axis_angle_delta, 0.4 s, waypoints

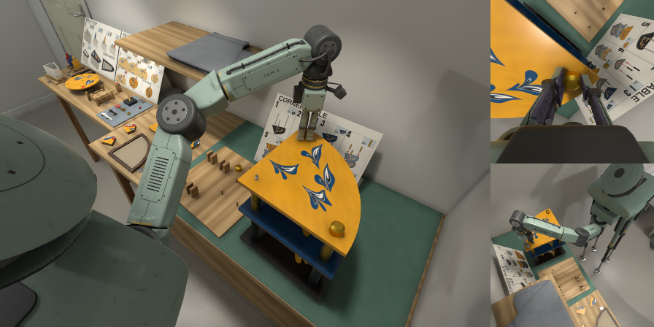R 747 -202 1120, 0 0 -100, 94 35 0, 28. Base. Camera 116 -299 1604, 64 29 -71, 41 -91 0

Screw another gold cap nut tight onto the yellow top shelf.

position: -0.1 0.0 0.0; rotation: 0.00 0.01 -1.00 43.7; gripper: 0.0
base: 0.0 0.0 0.0
